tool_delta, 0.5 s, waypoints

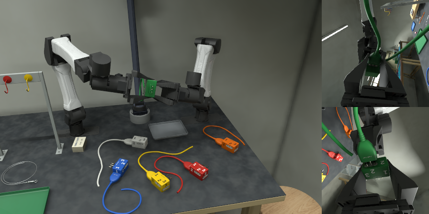R -44 405 854, 98 20 7, 17 -92 36, 60. L -58 429 898, -86 -34 -39, -19 91 -37, 34. Camera 704, -1 49 87, 100 1 0

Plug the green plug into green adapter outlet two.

R503499500501500501490 L495501501499499499490
